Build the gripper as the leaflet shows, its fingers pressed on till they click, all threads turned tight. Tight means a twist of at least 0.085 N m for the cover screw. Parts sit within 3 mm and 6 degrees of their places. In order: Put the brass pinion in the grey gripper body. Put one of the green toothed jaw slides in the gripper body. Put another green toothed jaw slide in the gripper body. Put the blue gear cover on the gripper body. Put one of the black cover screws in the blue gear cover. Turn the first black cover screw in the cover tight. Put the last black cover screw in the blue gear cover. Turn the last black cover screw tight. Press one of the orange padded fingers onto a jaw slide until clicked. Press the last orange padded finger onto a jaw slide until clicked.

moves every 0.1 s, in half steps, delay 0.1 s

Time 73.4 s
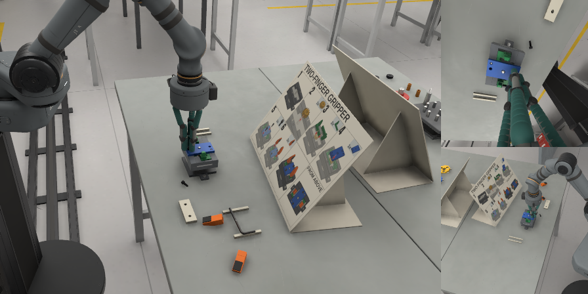C536 R487678499499600499451499413009e445563490

R500498502502612498500
R500498502502610500500
R500498502502610500500
R500498502502610500500
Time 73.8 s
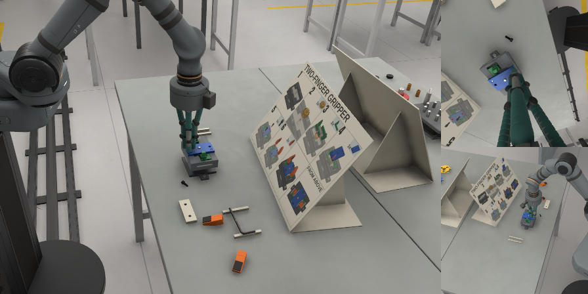C536 R487678499500600500405500467009e445562491

R500498502500612500500
R500498502500612500500
R500498502502610500500
R498498502502610500500
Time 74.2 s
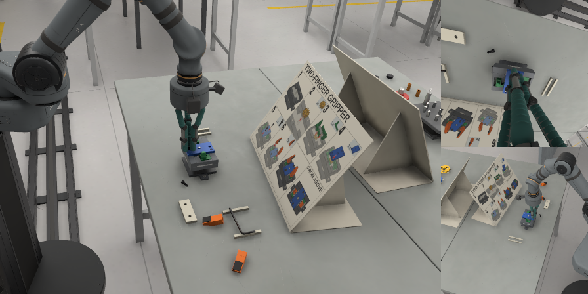C536 R487678499500600500412500548009e446561492

R500498502500612500500
R500498502500604500500e498500502
R500498502500564500500
R498498502502516500510
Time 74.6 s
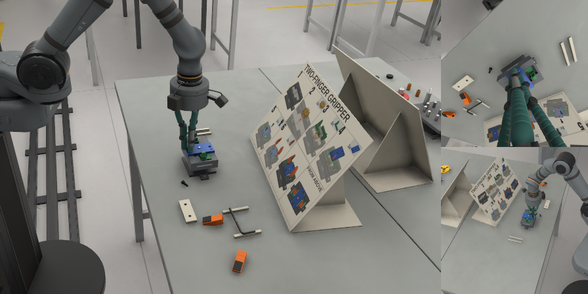C536 R487678499500600500470500595009e446561492

R500498502500458500507
R500498502500412500500
R500500500500392500500
R500500498500390500500
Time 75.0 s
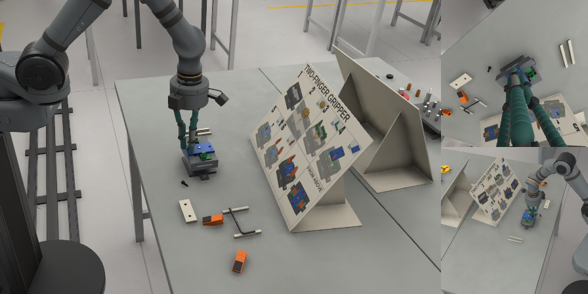C536 R487678499500600500428500569016e446561492

R500500498500390500500
R498500500498390500500
R498500500498390500500
R500500500500390500500
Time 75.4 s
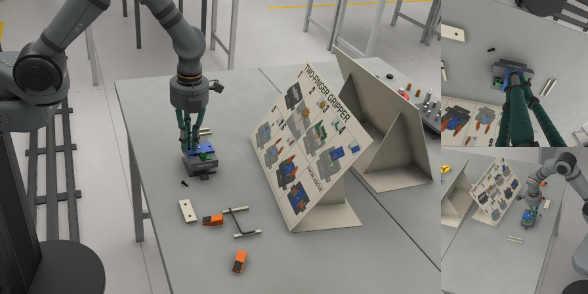C536 R486678499500600500400500494016e445562491

R500500500500390502500
R500500500500388500500
R500500500500390500500
R500500500500388500500
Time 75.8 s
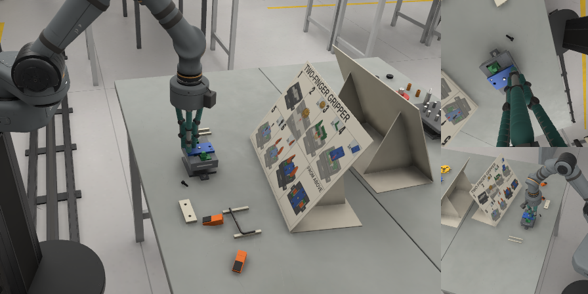C536 R486678499500600500437500422016e445562491

R500500500498390500500
R500500500498390500500
R500500500500388500500e495506492
R500500498500388500500
